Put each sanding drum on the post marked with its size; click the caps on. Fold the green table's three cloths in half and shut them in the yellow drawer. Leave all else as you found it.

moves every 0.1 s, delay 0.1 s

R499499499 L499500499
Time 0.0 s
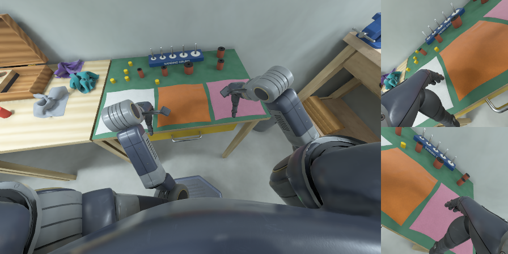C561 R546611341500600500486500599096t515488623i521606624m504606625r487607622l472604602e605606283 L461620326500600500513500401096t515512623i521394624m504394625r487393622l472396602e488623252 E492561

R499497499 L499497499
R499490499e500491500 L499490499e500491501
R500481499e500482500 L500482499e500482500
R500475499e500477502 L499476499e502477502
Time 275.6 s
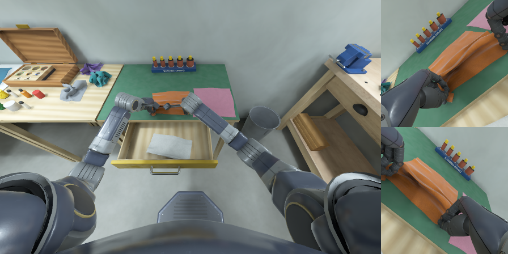C556 R498644373500600507490493599000t513544624i523546624m505552626r490540563l479539557e563615297 L449644373501600504489504401000t517446621i523439624m505461621r491460559l479461554e414618278 E500556

hold
Ri495490495r500500497l500500498 Lr499499498l500499499
Rr500500497l500500498 Lt501485492i499509497r499499499
R500501498l500500498 L500499499t500497497i499504498m500494501r500500502l500500501
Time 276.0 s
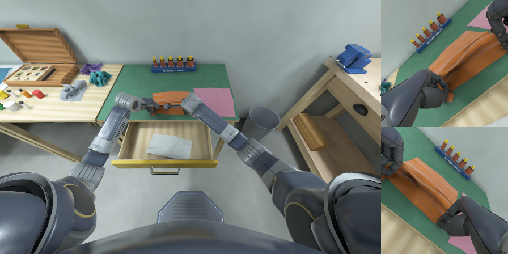C556 R498644373500600507490493599000t513545624i522545624m506552626r490540560l479539554e562615297 L449644373501600504489504401000t517446621i523439624m505461621r490459557l478459552e413618277 E500556

R500500498i497487494r500501498l500501498 L500497499t499518503i500495501m501479505r500501504l500501503
R501498499 L501494499t498528504i500490501m501468506r500501507l501502507
R501496499 L501492499501500501500t498529504i500490501m501474504
R501494499500501501500t505526487r499501499l500501499 L501491498t498519502m501484501r500500504
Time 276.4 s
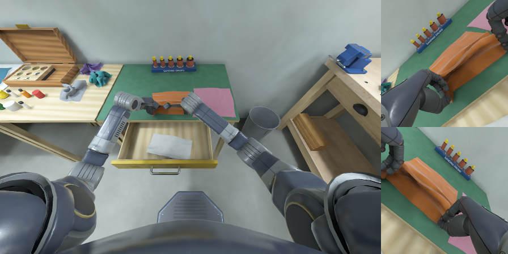C556 R498643373500600506490494599000t513545624i523545624m505552626r490540558l479540552e563615297 L449643372501600504489504401016t516465624i523432625m506437626r490460562l479461557e413618278 E500556

R501493499 L500490498501499500500r500500502l500500502
R501493499r500501499l500501499 L500490499r500500502
R501494499r500502499 L500491499501500500500
R501494500 L501492498
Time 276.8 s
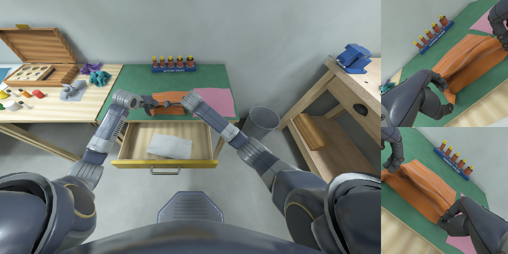C556 R498641372499600506491494599000t513545623i523544624m506552626r490541557l478541551e562615298 L449639372500600505490505401036t515478625i523428625m507427626r490460566l479461560e413617278 E500556

R500495500 L501493498501500500500
R500496499 L501494499
L500496499
R501499499
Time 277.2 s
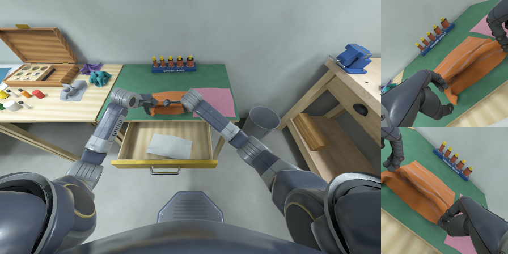C556 R498639373499600506491494599000t513545623i523544624m506552626r490543556l478541551e562614298 L449636372500600506489506401036t515478625i523428625m507427626r490460566l479461560e413617278 E500556

hold
R501499499
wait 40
L501500501503500500500
L501501503506500500500
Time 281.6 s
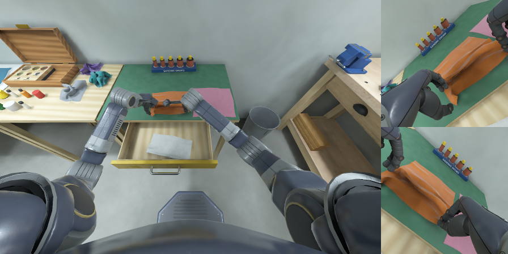C556 R498639373499600506491494599000t513546623i523544624m506552626r490543556l478541551e562614298 L449636372500600507489507401036t515478625i523428625m507427626r490460566l479461560e412617278 E500556

L501502504509500499500
L500504506511500499500
L501506506511501499500e505510484
L501508505510501499500e505509485
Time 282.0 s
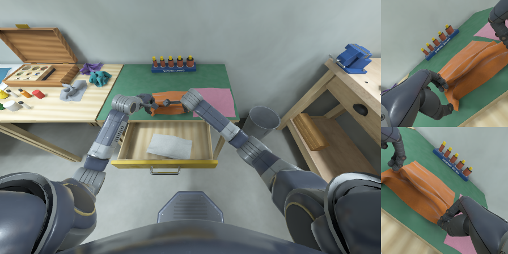C556 R498639373499600506491494599000t513546623i523544624m506552626r490543556l478541551e562614299 L449638375502598520489521403036t515478625i523428625m507427626r490460566l479461560e415621274 E500556

L500509503506500499500
L501509501
L500507500
L501505499
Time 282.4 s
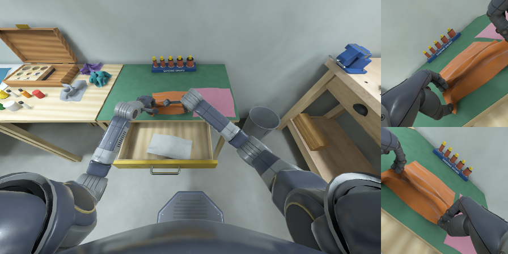C556 R498639373499600506491494599000t513546623i523544624m506552626r490543556l478541551e562614299 L449642377503596527489528405036t515478625i523428625m507427626r490460566l479461560e417623269 E500556

L500502499
L498502501t500501500
L497502502
L496502503
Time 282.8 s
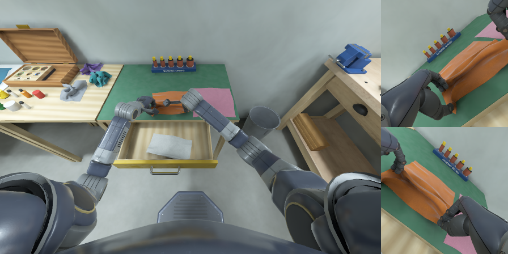C556 R498639373499600506491494599000t514546623i523544624m506552626r490543556l478541551e562614299 L449642378503596527489528404036t516479625i523428625m507427626r490460566l479461560e417624269 E500556

Ri496489495 L495502503
L493502504
L493502504t497499499
L493502504t496499499
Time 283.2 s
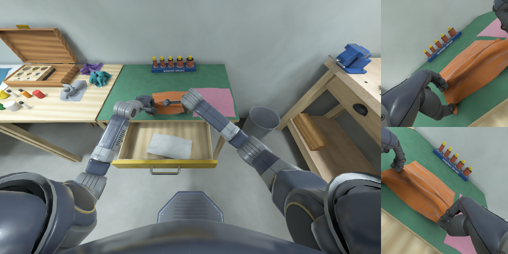C556 R498639373499600506491494599000t514547623i523545624m505553627r490543556l478541551e562614299 L447642379503596527489527404037t518480625i523428625m507427626r490460566l479461560e416623270 E500556

L493502504t495499499
L494501503t495499500
L495501502t498498500m500503499
L495501502t499494500i500503500m500505499r500500498l500499498
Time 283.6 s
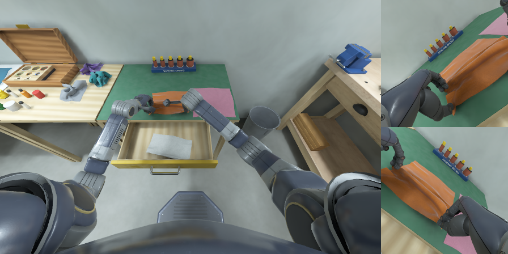C556 R498639373499600506491494599000t514547623i523545624m505553627r490543556l478541551e562614299 L445642381503596527489527404035t516478624i523428625m507427626r490460566l479461560e415622271 E500556

L496501502t500493499r500500497l501500497
L497500501t499495500i500503500l501500497
L499497500t499498500i500502500m500502500r500500497l501500497
L500493498t499501500r500500497
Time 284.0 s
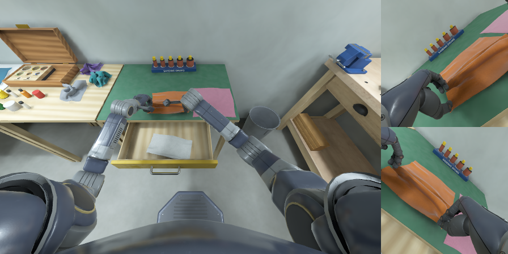C556 R498639373499600506491494599000t514547623i523545624m505553627r490543556l478541551e562614298 L443642381503596527489527404026t516472624i523431625m507432625r490460563l479461557e414621271 E500556

L502490495497500500500r500499498l500499499
L503489492493500501500t500507501i500496501m500494501r500500502l500500502
L505491491490500501500t500506501r500501503
L506494490489500501500i500497500m500495500r500501503
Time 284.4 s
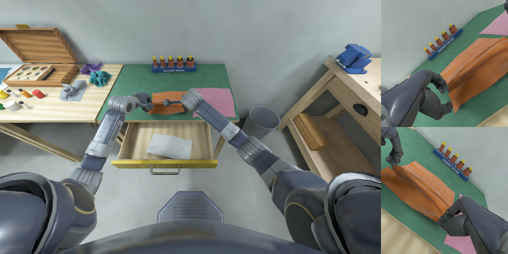C556 R498639373499600506491494599000t514547623i523545624m505553627r490543556l478541551e562614299 L444639379502598521489521403031t515476624i523430626m507430625r490460562l479460556e413620273 E500556

L505496491490500501500r500500502l500500502
L504497494493500501500
L502498496496500501500r500499502l500500502
hold
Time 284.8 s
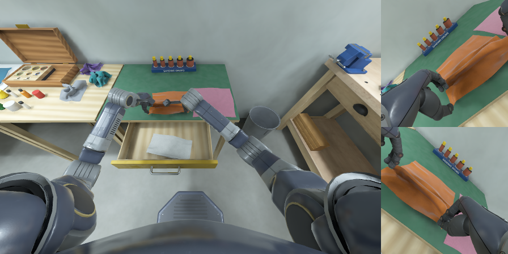C556 R498639373499600506491494599000t514547623i523545624m505553627r490543556l478541551e562614298 L445638376501600508489508401036t515479624i523428625m507427625r490460565l479461559e411616278 E500556

hold
hold
L501501499499500500500
L501502498
L502504496497500500500
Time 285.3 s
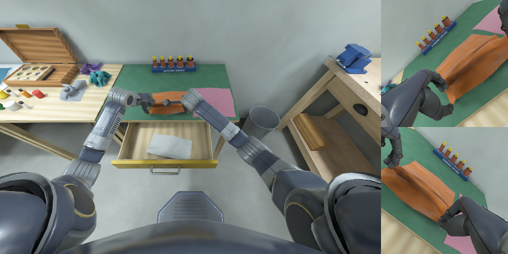C556 R498639373499600506491494599000t514547623i523545624m505553627r490543556l478541551e562614298 L446638375501600506489506401036t515479624i523428625m507427625r490460566l479461560e411615279 E500556

L503506495496500500500e498496503
L503507495496500501500
L502508496497500501500
L502508497
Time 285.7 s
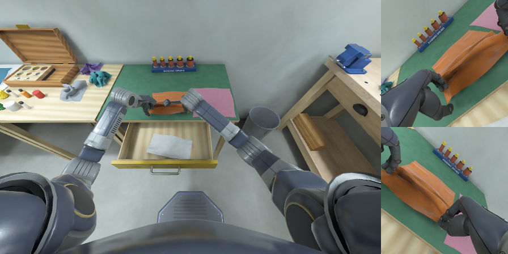C556 R498639373499600506491494599000t514547623i523545624m505553627r490543556l478541551e562614298 L446641374500600501489501401036t515479624i523428625m507427625r490460566l479461560e411615280 E500556

L501507498499500500500
L501505498
L501503499
R501499498 L501502497
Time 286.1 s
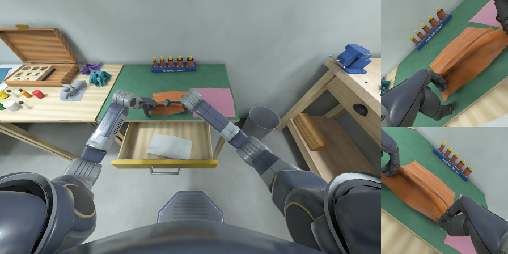C556 R498639373499600506491494599000t514547623i523545624m505553627r490543556l478541551e562614298 L446644373500600500489500401036t515479624i523428625m507427625r490460566l479461560e412615279 E500556

R501500496 L501501495i501499500
R501500494 L501501492
R500499493501499500500 L501501490
R500499493 L501501489m499501500
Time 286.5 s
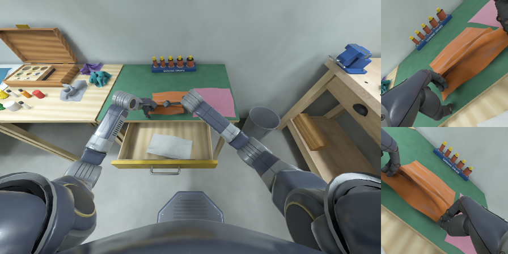C556 R498639371499600507490493599000t514547623i523545624m505553627r490543556l478541551e563615298 L446644371500600500489500401038t515479624i524426625m507427625r490460566l479461560e412616278 E500556

R501499493500500500500 L501501489i500502500
R501499492 L501501489i500503500m500502500
R501500492 L501502489
R501500493 L501502489500500500500
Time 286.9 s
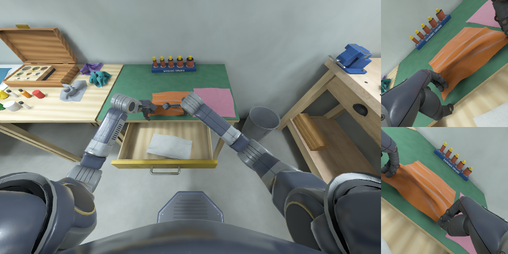C556 R498639368499600507490493599000t514547623i523545624m505553627r490543556l478541551e563616296 L446644368500600500489500401038t515479624i524426626m506427625r490460566l479461560e412618275 E500556

R501499494 L500503488502500500500i499504500
R500499494 L500503489504500500500i499505500
R500499493e502500501 L500504489505500499500m500502501
R500499494 L500505490506501499500i499506499m500502500
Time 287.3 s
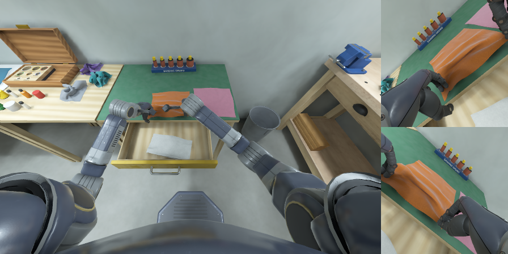C556 R498639366499600507490493599000t514547623i523545624m505553627r490543556l478541551e563617295 L446644364501600506489506401038t515479624i524425626m506427625r490460566l479461560e413622269 E500556

R500499495 L501505490508501500500i500506499e510512476
R501500495 L501506490509500500500i500503499m499505499
R501500496 L501506491509500499500m499507499
R501499496 L501506491510500499500i500502500
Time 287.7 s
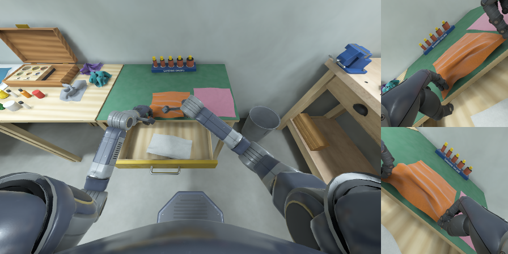C556 R498639364499600507490493599000t514547623i523545624m505553627r490543556l478541551e564617295 L446645362502598520489520403037t515479624i524429625m506424626r490460566l479461560e419627258 E500556

R500499496 L501506491510500499500i500501500m500508499
R500499496 L501506492510500499500
R500499496 L501506493510500499500i500501499m501508498e542509477
L501505495509500499500m500509497e523503481
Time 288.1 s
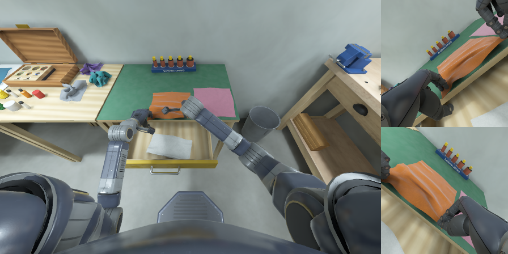C556 R498639362499600507490493599000t514547623i523545624m505553627r490543556l478541551e564618294 L446646360504593537490537408037t515479624i524429626m506425627r490460566l479461560e433633245 E500556

R501500498 L500503496507500499500m500510497e485495484
R500500497 L499504495507500499500i500499500e460489484
L499504494507500499500i500498501e458486485
R500499497 L500505494506500499500m500504499e467487489
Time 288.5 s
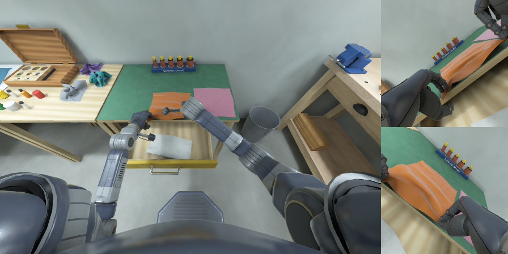C556 R498639362499600507490493599000t514547623i523545624m505553627r490543556l478541551e564618293 L446647359505587548491549413035t515479624i524429625m506429625r490460566l479461560e431632237 E500556

L500504496505500500500e477490493
L501504497504500500500e485493496
R501500499 L501503498503500499500e490495498
hold
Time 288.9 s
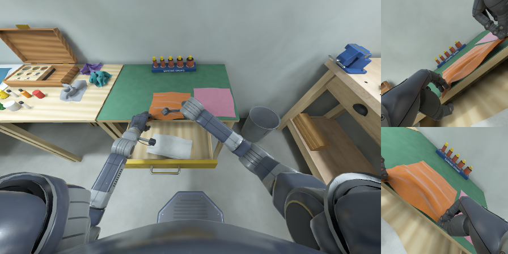C556 R498639361499600507490493599000t514547623i523545624m505553627r490543556l478541551e564618293 L446648358506583555491556417036t515479624i524428626m506428625r490460566l479461560e420628234 E500556

L501502498500501500500
hold
hold
L501500499m501505499
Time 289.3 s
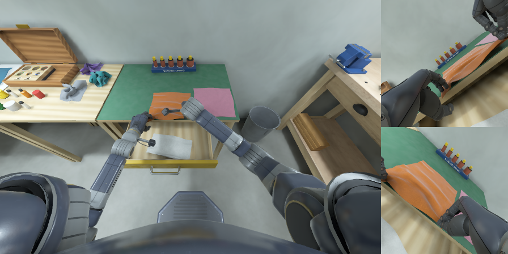C556 R498639361499600507490493599000t514547623i523545624m505553627r490543556l478541551e565619293 L446648358507582556491557418036t515479624i524428626m506428625r490460566l479461560e419627233 E500556

L500499499498499500500e497499504
L500496501e494498506
L500494503m500504499e494498507
L501495505m499501500e496500508
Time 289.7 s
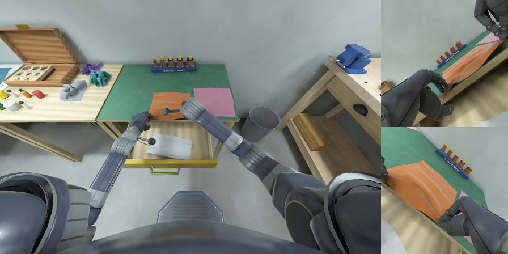C556 R498639361499600507490493599000t514547623i523545624m505553627r490543556l478541551e565619293 L446647359506583555491555417034t515479624i524428626m507432624r490460566l479461560e417626234 E500556

L501498506m499496501e499501508
L500502506
L501504505
L501505502m500498500
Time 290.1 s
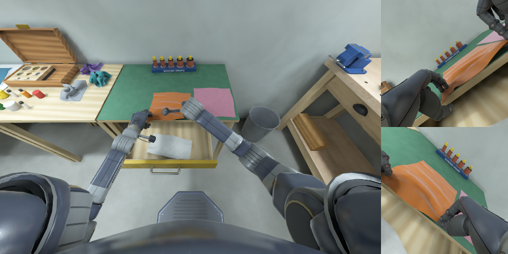C556 R498639361499600507490493599000t514547623i523545624m505553627r490543556l478541551e565619293 L446647362506584555491555417036t515479624i524428626m506429625r490460566l479461560e417626237 E500556

L500504500
L500504499500500501500
R500500498 L500504499
R500500497 L500504497
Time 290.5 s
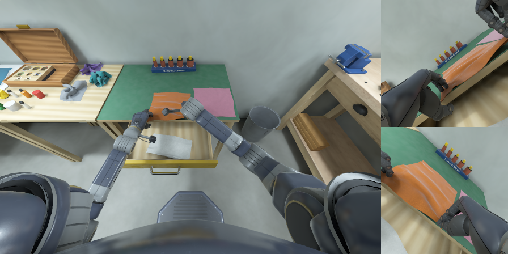C556 R498639361499600507490493599000t514547623i523545624m505553627r490543556l478541551e564619294 L446648362506583556491556418037t515479624i524427626m506428625r490460566l479461560e417627238 E500556

R500500497 L500504495
R501499497 L500503494m500501501
R501499496 L500503494i500503499e495497497
R501499495 L501502493m501504500e493496497
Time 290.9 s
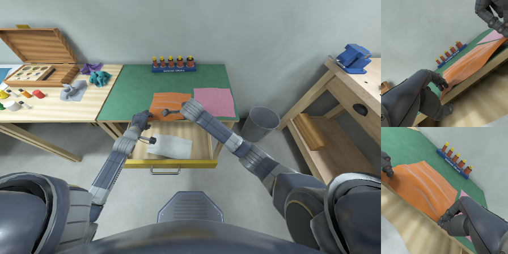C556 R498639360499600507490493599000t514547623i523545624m505553627r490543556l478541551e565619293 L446648361506583556491556418040t515479624i524425626m506423626r490460566l479461560e418627236 E500556

R500499496 L501502492i500505499m501506499e494496496
R500499496 L500502493m500508499e495497497
L500502494m500509498e494497498
R501500498 L500502495i499504500e494497499
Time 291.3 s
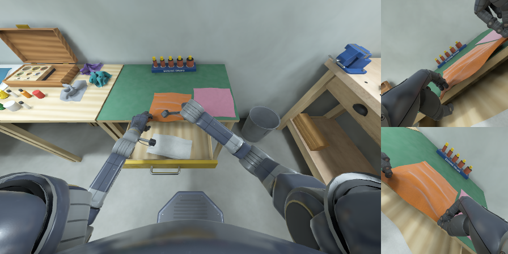C556 R498639359499600507490493599000t514547623i523545624m505553627r490543556l478541551e565619292 L446648359506583556491556418039t515479624i524427625m507423627r490460566l479461560e416625235 E500556

L500503496m500510497e495497500
R500499498 Lm499510497
Li499504499m499510497
Lm499510497
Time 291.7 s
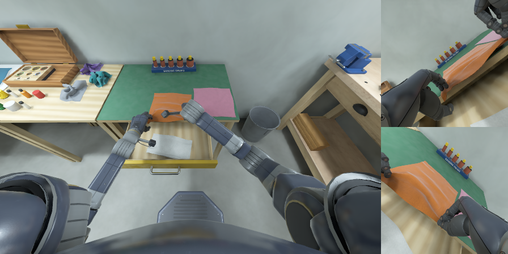C556 R498639358499600507490493599000t514547623i523545624m505553627r490543556l478541551e565620292 L446648358506583556491556418038t515479624i524427626m507425626r490460566l479461560e414624234 E500556

Li500505499m499511497
hold
L499504498502499500500m500511497e503501497
L500505498505499500500m500511497e506502494
L500506498506498500500e502500495
L500506498505498499500e496497498
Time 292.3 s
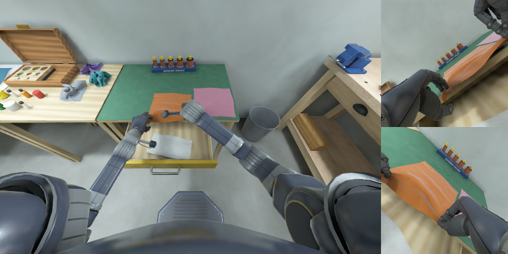C556 R498639358499600507490493599000t514547623i523545624m505553627r490543556l478541551e565620292 L446648358506580560492560420036t515479624i524429625m506427625r490460566l479461560e415625233 E500556

L500506498505498499500i500502500e494497500
L500506498506498500500e494497500
L500506498505499500500e495498500
Lm499510498e498499501
